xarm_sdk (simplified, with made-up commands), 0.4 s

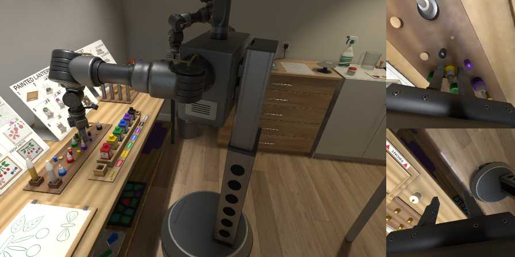R 416 -443 174, 0 0 -100, -98 18 0, 50. L 603 200 14, 0 0 -100, -85 53 0, 27. Base. Camera -164 882 668, 26 -80 -54, -94 -34 5
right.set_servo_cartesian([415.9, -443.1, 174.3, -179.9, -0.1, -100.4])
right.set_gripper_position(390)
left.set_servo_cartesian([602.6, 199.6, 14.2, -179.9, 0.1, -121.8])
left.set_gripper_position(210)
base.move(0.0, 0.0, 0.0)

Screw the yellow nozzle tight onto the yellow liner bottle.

right.set_servo_cartesian([415.9, -443.2, 174.2, -179.9, -0.2, -100.4])
left.set_servo_cartesian([597.9, 200.1, 38.0, -179.9, 0.1, -119.8])
left.set_gripper_position(119)
